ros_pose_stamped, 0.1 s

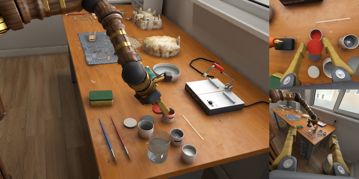R 421 -102 319, 6 100 -7, 99 -7 -8, 100. L 517 481 76, 30 50 -81, 85 -52 0, 49. Camera 714 -181 608, -34 75 -57, 89 45 6
right_pose: {position: {x: 0.4208, y: -0.1019, z: 0.3192}, orientation: {x: -0.552, y: -0.478, z: -0.479, w: 0.487}}
right_gripper: {position: 0.1000}
left_pose: {position: {x: 0.5172, y: 0.4814, z: 0.0759}, orientation: {x: -0.830, y: -0.465, z: -0.268, w: 0.152}}
left_gripper: {position: 0.0494}

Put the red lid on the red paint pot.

right_pose: {position: {x: 0.4208, y: -0.1018, z: 0.3191}, orientation: {x: -0.552, y: -0.478, z: -0.479, w: 0.486}}
left_pose: {position: {x: 0.5276, y: 0.4825, z: 0.0755}, orientation: {x: -0.833, y: -0.454, z: -0.278, w: 0.152}}
left_gripper: {position: 0.0428}
